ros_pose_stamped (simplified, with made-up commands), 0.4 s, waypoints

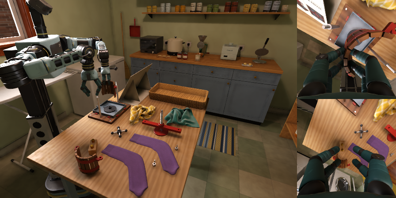R 362 -323 329, 0 0 -100, 100 4 0, 30, tips 19 -23 131, 19 23 131, -19 22 131, -19 -23 131. L 405 44 234, -1 0 -100, -1 -100 0, 2, tips 19 9 130, 19 -8 131, -19 -8 131, -19 11 130. Base. Camera 543 -1192 725, 13 87 -47, 99 -15 0
right_pose: {position: {x: 0.3622, y: -0.3230, z: 0.3288}, orientation: {x: -0.691, y: -0.723, z: -0.003, w: 0.001}}
right_gripper: {position: 0.0298}
right_thumb: {thumb_x: 0.0186, thumb_y: -0.0231, thumb_z: 0.1307}
right_index: {index_x: 0.0186, index_y: 0.0229, index_z: 0.1312}
right_middle: {middle_x: -0.0186, middle_y: 0.0225, middle_z: 0.1311}
right_ring: {ring_x: -0.0186, ring_y: -0.0225, ring_z: 0.1312}
left_pose: {position: {x: 0.4045, y: 0.0437, z: 0.2342}, orientation: {x: -1.000, y: 0.005, z: 0.004, w: 0.002}}
left_gripper: {position: 0.0017}
left_thumb: {thumb_x: 0.0185, thumb_y: 0.0094, thumb_z: 0.1296}
left_index: {index_x: 0.0186, index_y: -0.0085, index_z: 0.1305}
left_middle: {middle_x: -0.0186, middle_y: -0.0077, middle_z: 0.1305}
left_ring: {ring_x: -0.0186, ring_y: 0.0106, ring_z: 0.1302}
base: {forward: 0.0000, left: 0.0000, turn_left: 0.000}

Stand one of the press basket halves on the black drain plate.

right_pose: {position: {x: 0.3622, y: -0.3243, z: 0.3284}, orientation: {x: -0.691, y: -0.723, z: -0.003, w: 0.001}}
right_gripper: {position: 0.0296}
right_index: {index_x: 0.0186, index_y: 0.0227, index_z: 0.1312}
right_middle: {middle_x: -0.0186, middle_y: 0.0228, middle_z: 0.1312}
right_ring: {ring_x: -0.0186, ring_y: -0.0229, ring_z: 0.1313}
left_pose: {position: {x: 0.4080, y: 0.0452, z: 0.1794}, orientation: {x: -1.000, y: 0.014, z: -0.001, w: 0.000}}
left_gripper: {position: 0.0000}
left_thumb: {thumb_x: 0.0195, thumb_y: -0.0237, thumb_z: 0.1056}
left_index: {index_x: 0.0176, index_y: 0.0384, index_z: 0.0806}
left_middle: {middle_x: -0.0196, middle_y: 0.0383, middle_z: 0.0795}
left_ring: {ring_x: -0.0196, ring_y: -0.0364, ring_z: 0.0831}
base: {forward: 0.0000, left: -0.0003, turn_left: 0.000}
